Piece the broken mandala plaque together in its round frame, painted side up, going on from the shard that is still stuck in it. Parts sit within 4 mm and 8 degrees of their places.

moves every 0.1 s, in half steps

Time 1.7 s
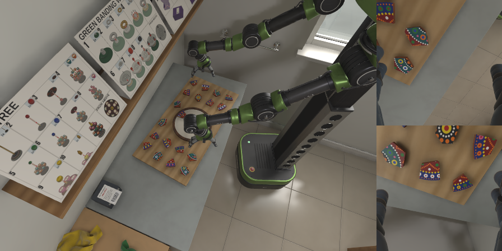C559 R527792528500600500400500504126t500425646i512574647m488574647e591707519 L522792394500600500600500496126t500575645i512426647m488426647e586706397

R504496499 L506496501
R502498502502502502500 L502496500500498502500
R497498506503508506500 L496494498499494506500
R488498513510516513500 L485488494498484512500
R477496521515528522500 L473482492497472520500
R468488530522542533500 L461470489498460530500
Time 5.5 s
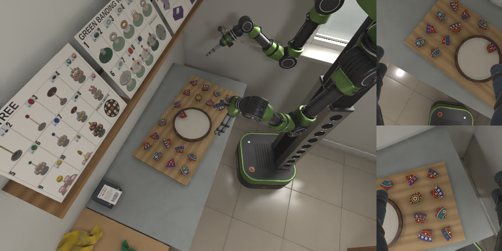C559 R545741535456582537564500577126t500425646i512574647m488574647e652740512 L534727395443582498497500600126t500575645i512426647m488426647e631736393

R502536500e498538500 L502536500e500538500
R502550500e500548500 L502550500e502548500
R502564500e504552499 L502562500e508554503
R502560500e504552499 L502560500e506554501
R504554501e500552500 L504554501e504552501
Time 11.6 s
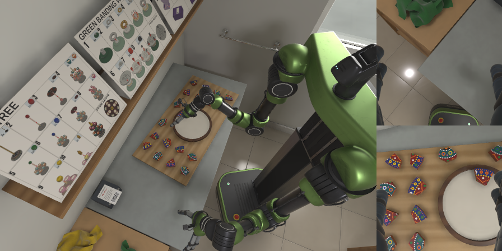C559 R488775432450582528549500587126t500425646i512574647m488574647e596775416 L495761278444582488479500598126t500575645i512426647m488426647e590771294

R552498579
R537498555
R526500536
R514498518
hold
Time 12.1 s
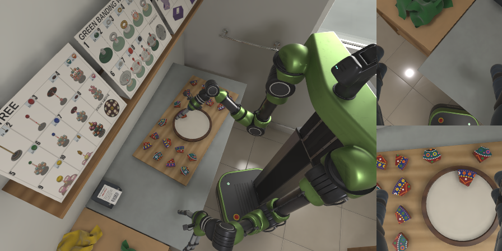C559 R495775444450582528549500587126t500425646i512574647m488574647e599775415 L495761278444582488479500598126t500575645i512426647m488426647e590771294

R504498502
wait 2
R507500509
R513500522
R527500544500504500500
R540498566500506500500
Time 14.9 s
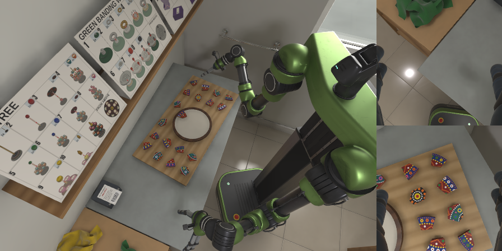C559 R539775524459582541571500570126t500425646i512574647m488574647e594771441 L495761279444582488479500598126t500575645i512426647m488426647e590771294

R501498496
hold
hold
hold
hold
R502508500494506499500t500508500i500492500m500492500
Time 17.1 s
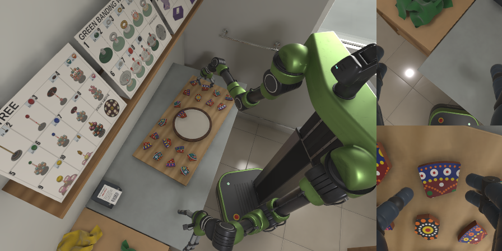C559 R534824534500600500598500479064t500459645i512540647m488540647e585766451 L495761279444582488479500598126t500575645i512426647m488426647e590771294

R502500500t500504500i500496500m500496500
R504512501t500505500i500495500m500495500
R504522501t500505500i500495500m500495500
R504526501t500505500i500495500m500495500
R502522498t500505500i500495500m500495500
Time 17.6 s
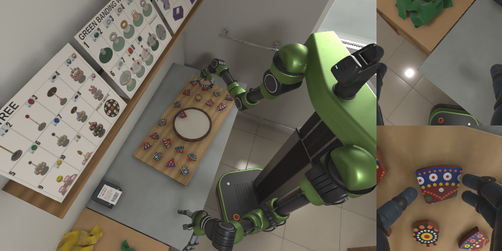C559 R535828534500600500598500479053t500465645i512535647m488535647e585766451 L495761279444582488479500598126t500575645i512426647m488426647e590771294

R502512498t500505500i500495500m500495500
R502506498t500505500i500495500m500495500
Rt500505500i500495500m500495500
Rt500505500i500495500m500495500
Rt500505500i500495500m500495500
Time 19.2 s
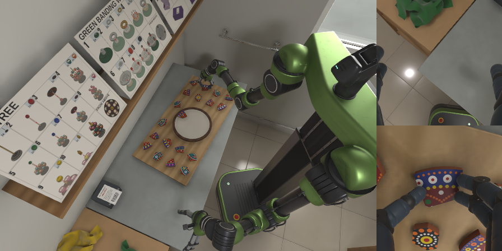C559 R535829534501600500598499479036t500475646i512530647m488526647e585766451 L495761279444582488479500598126t500575645i512426647m488426647e590771294

R502472498
R500464498
R497462492500496500500
R490464481500490500500
R479472463500480500500
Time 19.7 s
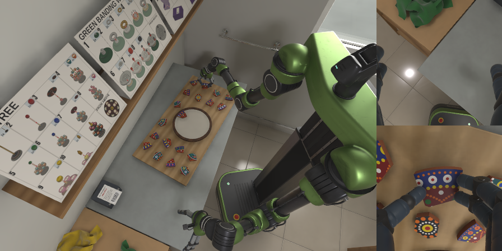C559 R534824534500600500598500480036t500475646i512530647m488526647e585766450 L495760279444582488479500598126t500575645i512426647m488426647e590771294

R465480443500470500500
R448490419500456500500
R434494401500444500500
R428496390500436500500
R426498386498434500500
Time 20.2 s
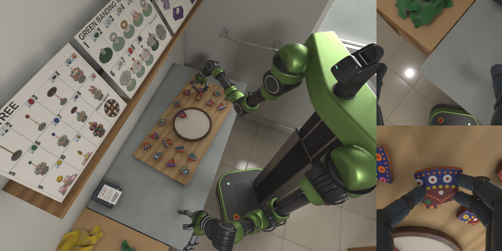C559 R523821516501600501599499514036t500475646i512530647m488526647e584769444 L495761279444582488479500598126t500575645i512426647m488426647e590771294

R426498386498434502500
R426498386498434502500
R426498386498432502500
R426498386498432500500
R426498387500432500500
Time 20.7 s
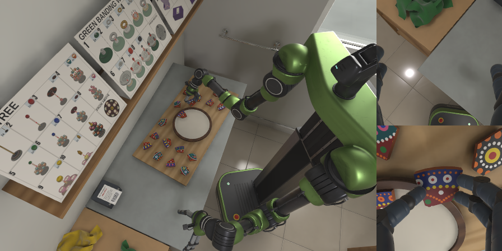C559 R507821491501600501579499561036t500475646i512530647m488526647e579769438 L495761279444582488479500598126t500575645i512426647m488426647e590771294

R426498387500432500500
R428498388498432500500
R429498392498434500500
R436500403498442502500
R448500421498452502500
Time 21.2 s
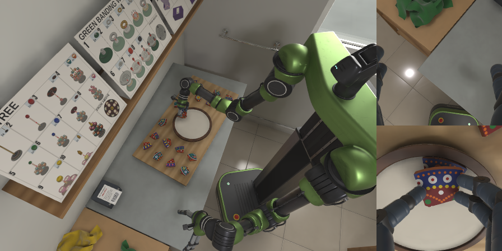C559 R491821467501600501540499592036t500475646i512530647m488526647e570767435 L495761278444582488479500598126t500575645i512426647m488426647e590771294

R465500443498466502500
R479500463498478500500
R490500481
hold
hold
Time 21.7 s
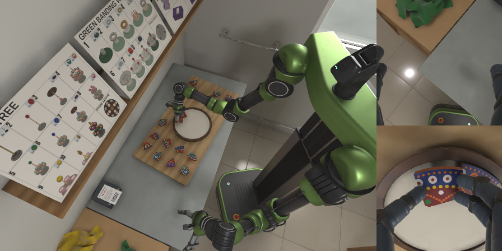C559 R486821458501600500524500597036t500475646i512530647m488526647e566766434 L495761278444582488479500598126t500575645i512426647m488426647e590771294

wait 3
R502496500
hold
hold
R502502502
R502508502
R502512502
R502514500
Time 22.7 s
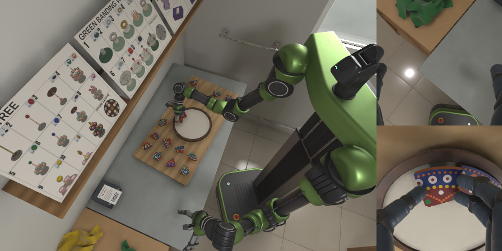C559 R486822459500600500524500597036t500475646i512530647m488526647e566766434 L495761278444582488479500598126t500575645i512426647m488426647e590771294

R502512502502500500500
R502510502
R499506504
R499506504
hold
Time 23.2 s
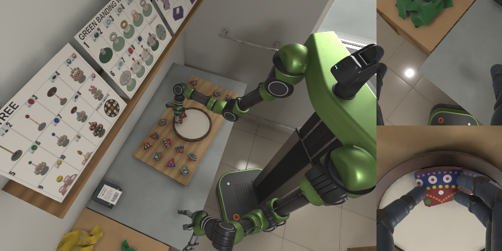C559 R485825460500600501524499597036t500475646i512530647m488526647e565766434 L495761278444582488479500598126t500575645i512426647m488426647e590771294

hold
hold
Rt500507498i500493498m500494498
R502494500t500497499i500501499m500503499
R502488500t500486500i500510500m500513500
R500482498t500482500i500513500m500517500
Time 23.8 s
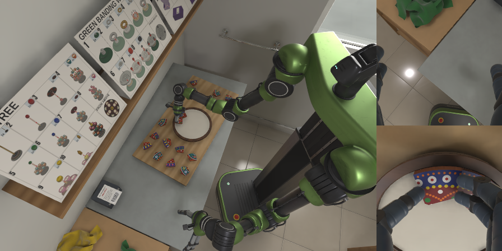C559 R485825460500600501524499597042t500471645i512531646m488529646e565766434 L495761278444582488479500598126t500575645i512426647m488426647e590771294

R493480491500502500500i500512500
R482482480500504500500
R461486461500510500500
R439492440500516502500i500501500
R410496414500524502500
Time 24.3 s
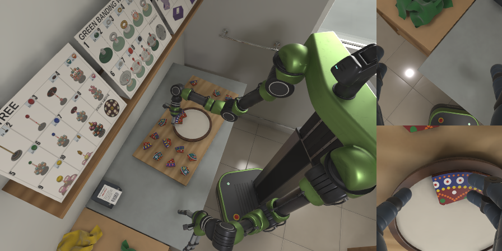C559 R479822454500600501529499596069t500456645i512543647m488542646e562765433 L495760279444582488479500598126t500575645i512426647m488426647e590771294

R391498395500532502500
R378498381500536500500
R375498379500540502500
R373500377500542502500
R376502381500542502500
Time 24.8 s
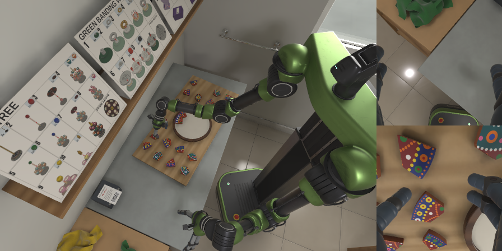C559 R454822429501600501554498584069t500456645i512543647m488542646e547757426 L495761278444582488479500598126t500575645i512426647m488426647e590771294

R391506393500538502500
R410508414499532504500
R439510440499524504500
R462508463499516504500
R482504482
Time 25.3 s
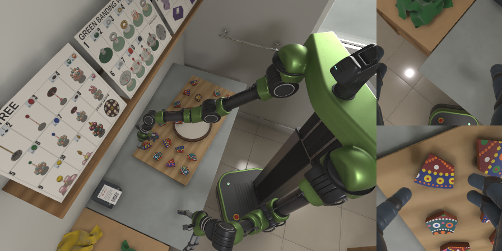C559 R436824411501600500571499570069t500456645i512543647m488542646e531744419 L495761278444582488479500598126t500575645i512426647m488426647e590771294

R495500491500504502500
hold
hold
hold
R502510502t500504500i500496500m500496500
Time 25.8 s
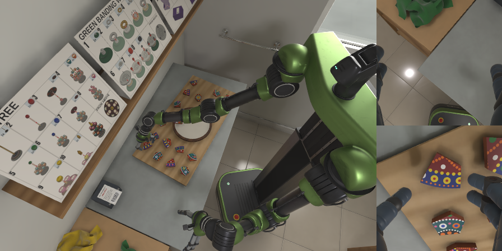C559 R435825410500600500572500569069t500456645i512543647m488542646e530743418 L495761278444582488479500598126t500575645i512426647m488426647e590771294

R502522502t500505500i500495500m500495500
R501526504t500505500i500495500m500495500
R502520502t500505500i500495500m500495500
R504510501t500505500i500495500m500495500
R504502501t500505500i500495500m500495500
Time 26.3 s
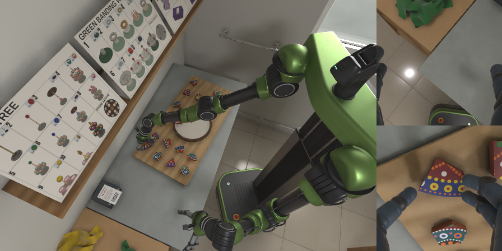C559 R434829410500600500572500569054t500464645i512535647m488535647e526738418 L495761278444582488479500598126t500575645i512426647m488426647e590771294

Rt500505500i500495500m500495500
Rt500505500i500495500m500495500
R504498499t500505500i500495500m500495500
Rt500505500i500495500m500495500
Rt500505500i500495500m500495500
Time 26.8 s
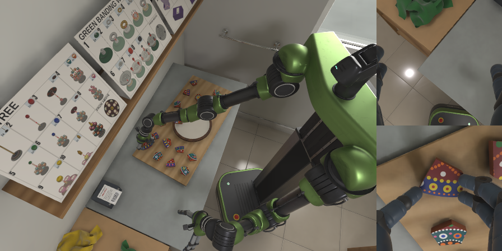C559 R434829411500600500572499569043t500471645i512531647m488531647e526737418 L495761278444582488479500598126t500575645i512426647m488426647e590771294

Rt500505500i500499500m500499500
Rt500505500
Rt500501499i500498499m500498499
Rt500504499i500495499m500495499
Rt500507498i500492499m500492499
Rt500508498i500491499m500491499
R504498499
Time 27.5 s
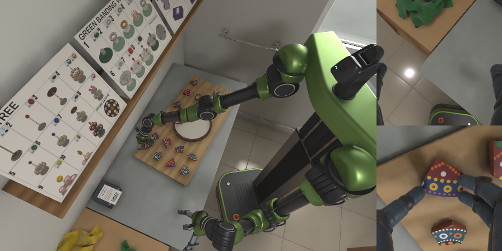C559 R434829410500600501572499569041t500473645i512532647m488531647e525737418 L495761278444582488479500598126t500575645i512426647m488426647e590771294

R504492499
R504484499m500491498
R504472501
R506464501
R508460503500496502500
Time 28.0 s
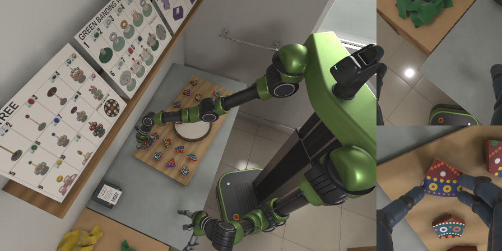C559 R434825410500600500572500569041t500473645i512531647m488530647e529741418 L495761278444582488479500598126t500575645i512426647m488426647e590771294

R510462503501490504500
R513468506501478508500
R517474508502466512500
R523482513502450516500
R528484516505440521500
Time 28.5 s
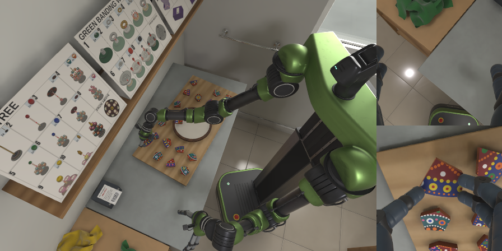C559 R437819412492600501554504584041t500473645i512531647m488530647e536749419 L495761278444582488479500598126t500575645i512426647m488426647e590771294

R530486518507434521500
R532488518511432522500
R530488520513432522500
R530488518515430522500
R530488518519432521500
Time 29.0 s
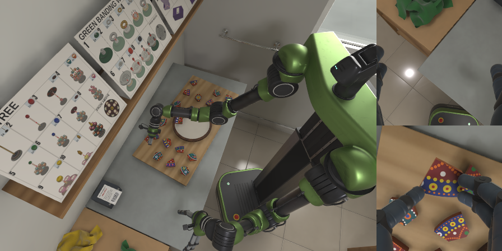C559 R442817416475597501510502599041t500473645i512531647m488530647e543755422 L495761278444582488479500598126t500575645i512426647m488426647e590771294

R532488518522432519500
R532490518524434517500
R532490518526434516500
R530492518528434516500
R530492518530434514500
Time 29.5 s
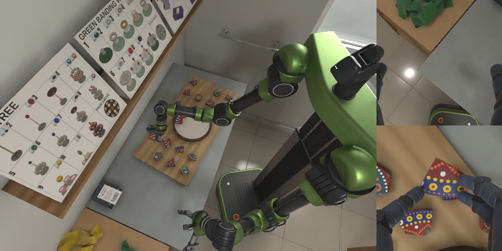C559 R449815421460591502457479588041t500473645i512531647m488530647e549759422 L495761278444582488479500598126t500575645i512426647m488426647e590771294

R530494518533434510500
R530492518535436509500
R530494518535436507500
R530494518537436507500
R530494520538436503500
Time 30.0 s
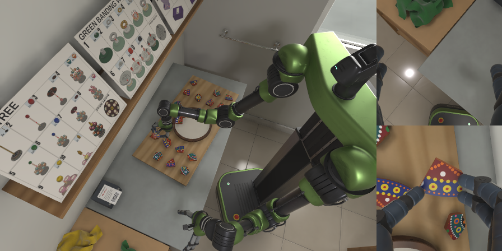C559 R455814425452587503424456549041t500473645i512531647m488530647e553762421 L495761278444582488479500598126t500575645i512426647m488426647e590771294

R532496520538438501500
R530496520538438499500
R530500518539438497500
R530498518539438495500
R530498520539438493500
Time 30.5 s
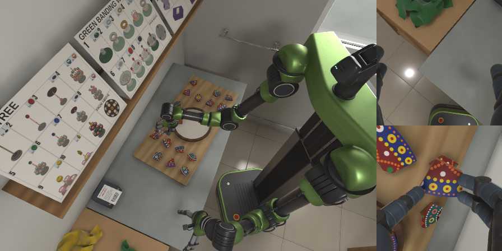C559 R460814429450587505413450501041t500473645i512531647m488530647e558765419 L495761278444582488479500598126t500575645i512426647m488426647e590771294

R530500520538438491500
R528500518536436489500
R530502518534436484500
R530502520534436484500
R528504520533436482500
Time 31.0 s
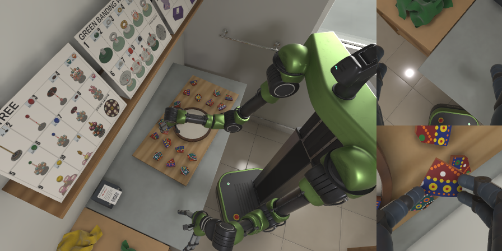C559 R467814434456590505425467443041t500473645i512531647m488530647e563767417 L495761278444582488479500598126t500575645i512426647m488426647e590771294

R528506520531436482500
R528504520529436480500
R530506520527436477500
R528506520523434477500
R528506520521434477500
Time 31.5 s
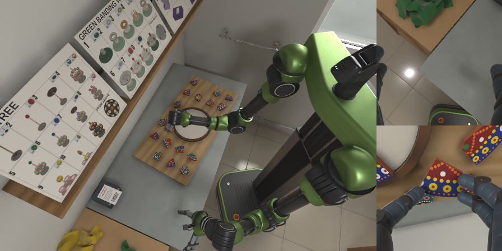C559 R472816438468595505459491409041t500473645i512531647m488530647e569769416 L495761278444582488479500598126t500575645i512426647m488426647e590771294

R528508520517432476500
R528508520515432476500
R528508520511432475500
R528510520510432473500
R526510519507432475500
